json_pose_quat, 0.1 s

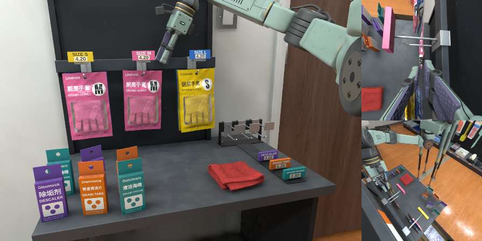R 841 93 1044, 21 39 -90, 97 -19 14, 10. Base. Camera 48 404 1056, 88 -41 -26, -43 -90 -2
{"arm": {"position": [0.841, 0.093, 1.044], "rotation": [0.084, -0.741, -0.632, -0.211], "gripper": 0.010}, "base": [0.000, 0.000, 0.000]}

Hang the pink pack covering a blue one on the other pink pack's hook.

{"arm": {"position": [0.832, 0.099, 1.072], "rotation": [0.097, -0.744, -0.629, -0.202], "gripper": 0.014}}
